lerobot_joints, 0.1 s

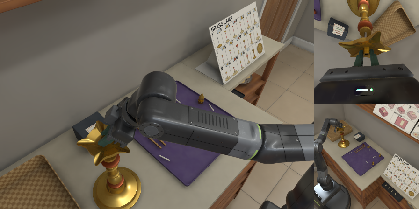R joints -32 21 56 0 64 -1, 609 272 305, 52 33 -79, -54 84 0, 20. Torso joints 234. Base. Camera 265 489 835, 43 -54 -72, -78 -63 1
{"j1.pos": -32.3, "j2.pos": 21.1, "j3.pos": 56.3, "j4.pos": 0.4, "j5.pos": 64.5, "j6.pos": -0.5, "grip.pos": 18, "t1.pos": 233.5, "forward.pos": 0.0, "left.pos": 0.0, "turn_left.pos": 0.0}

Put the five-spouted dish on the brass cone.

{"j1.pos": -32.3, "j2.pos": 20.9, "j3.pos": 57.9, "j4.pos": 0.4, "j5.pos": 63.0, "j6.pos": -0.5, "grip.pos": 0, "t1.pos": 233.7, "forward.pos": 0.0, "left.pos": 0.0, "turn_left.pos": 0.0}
